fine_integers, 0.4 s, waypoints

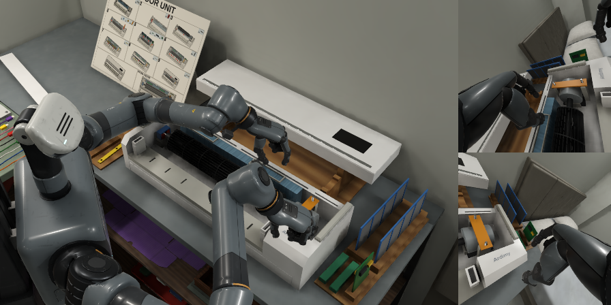R 548 -174 209, 1 4 -100, 88 -48 -1, 38, tips 16 9 123, 27 83 125, 6 44 74, -13 40 66. L 608 72 215, 13 -14 -98, -91 38 -18, 20, tips 17 -21 123, 26 -72 125, 6 -44 75, -13 -40 67. Base. Camera 173 -793 1165, 24 68 -69, 94 -33 0
54835,-17384,20928,-26811,-15889,-493,3802,1629,888,12338,2684,8290,12475,560,4391,7446,-1310,4013,6627,60759,7233,21483,-17029,25824,-3039,2046,1671,-2081,12331,2578,-7183,12507,560,-4371,7479,-1308,-4006,6706,0,0,0

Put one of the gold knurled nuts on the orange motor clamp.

54815,-17299,20951,-26816,-15893,-491,3879,1660,812,12335,2695,8352,12470,560,4376,7373,-1334,4047,6608,56566,22299,20292,-21887,21870,-2710,2060,1635,-2033,12414,2584,-7148,12507,560,-4386,7534,-1316,-4005,6717,2,0,-4
